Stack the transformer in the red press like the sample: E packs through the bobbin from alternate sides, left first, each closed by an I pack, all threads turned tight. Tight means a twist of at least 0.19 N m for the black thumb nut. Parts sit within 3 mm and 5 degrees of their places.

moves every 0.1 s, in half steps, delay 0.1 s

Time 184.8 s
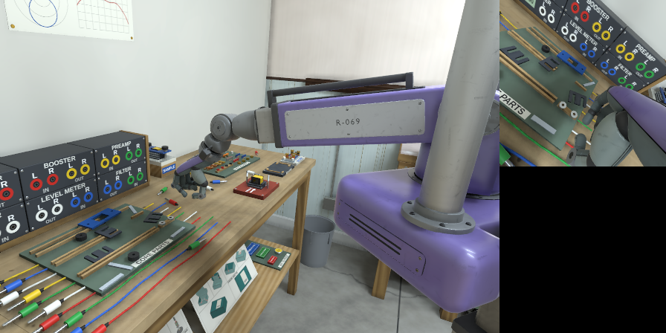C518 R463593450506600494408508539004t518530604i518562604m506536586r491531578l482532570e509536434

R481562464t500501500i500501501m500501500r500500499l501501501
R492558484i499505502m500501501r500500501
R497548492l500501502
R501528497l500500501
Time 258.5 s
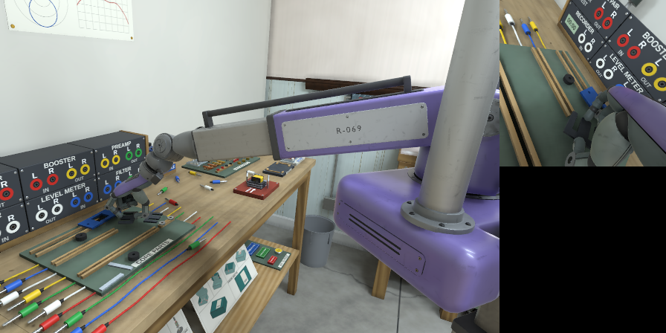C518 R424606445500600500400500495011t517525604i517571606m507532572r492528566l483531558e475550441

R567500469494472502500m500500499r499501497
R577502466492468503500
R564508472494474502500
R541516483496482499500
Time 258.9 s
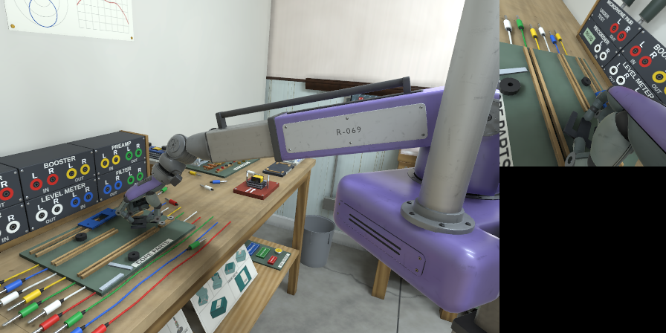C518 R435607440499600497402498479011t517525604i517571606m507532570r492529564l483531557e484550441

R519522493497492499500
R506522500t500507497i501493497r500500499l501500500
R502512499t500502499i500498499l501500500
Rt500499500i500501500r499500500l500500501
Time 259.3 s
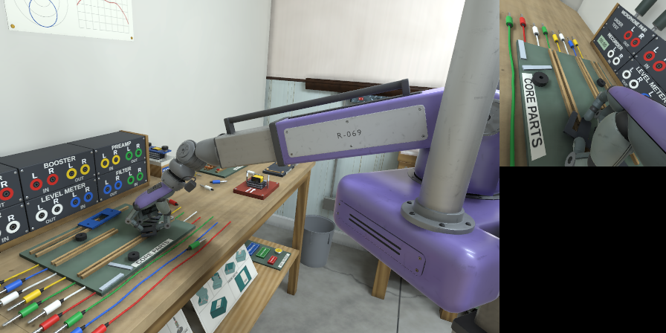C518 R440611437499600495404498471011t517525604i517571606m507532570r492529564l483531557e488554441

Rr499500500l500500501
Rt500499500i500502500r500501500
Rt500498500r500500499l501500500
Rt499497501i499503500m500500501r501500500l501500501
Rt499495502i499504500m500501508r500500505l500501504
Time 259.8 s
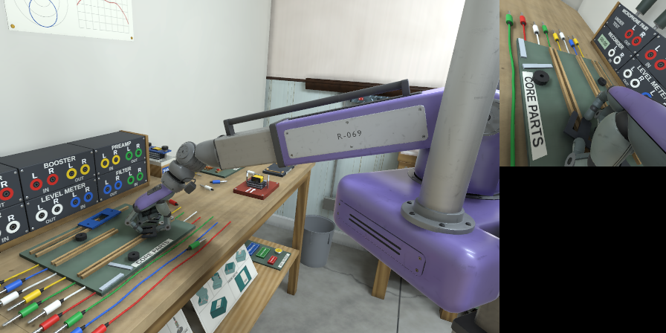C518 R440612437499600495404498471013t517524604i517572605m507532570r492529565l482531557e488554441

Rm500502509r500499506l500500505
Rm500502509r499501508l500501509
Rt500499500m500503508r499502508l500501507
Rm500502507r499501503l500501504
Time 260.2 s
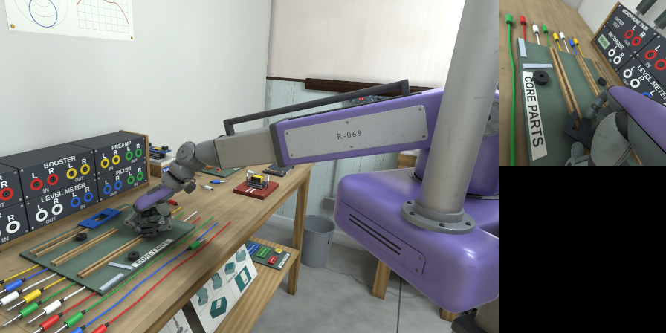C518 R440612437499600495404498471020t516519606i516576605m507534579r492529571l482531563e488554441

Rr500501503l500501502
Rr500501502l500501502
Rl500501502
Rl500500503
hold
